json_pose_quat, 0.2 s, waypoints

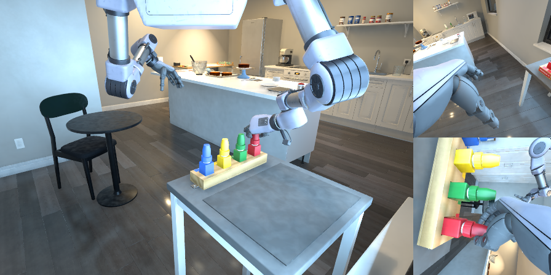R 265 -216 982, 79 4 -61, -1 100 5, 25, tips 15 26 124, 22 66 125, 5 65 125, -12 43 56, -28 40 51. L 460 194 1146, -18 -26 -95, -77 64 -3, 96, tips 15 12 123, 26 -105 124, 5 -106 125, -16 -106 122, -40 -102 103. Base. Camera -713 -117 1347, 92 11 -37, 12 -99 1
{"right": {"position": [0.265, -0.216, 0.982], "rotation": [0.439, 0.009, 0.898, 0.024], "gripper": 0.025, "thumb": [0.015, 0.026, 0.124], "index": [0.022, 0.066, 0.125], "middle": [0.005, 0.065, 0.125], "ring": [-0.012, 0.043, 0.056], "little": [-0.028, 0.040, 0.051]}, "left": {"position": [0.460, 0.194, 1.146], "rotation": [0.138, 0.415, -0.895, 0.084], "gripper": 0.096, "thumb": [0.015, 0.012, 0.123], "index": [0.026, -0.105, 0.124], "middle": [0.005, -0.106, 0.125], "ring": [-0.016, -0.106, 0.122], "little": [-0.040, -0.102, 0.103]}, "base": [0.000, 0.000, 0.000]}

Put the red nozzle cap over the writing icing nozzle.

{"right": {"gripper": 0.011, "thumb": [0.015, 0.027, 0.124], "ring": [-0.012, 0.042, 0.056], "little": [-0.027, 0.040, 0.051]}}
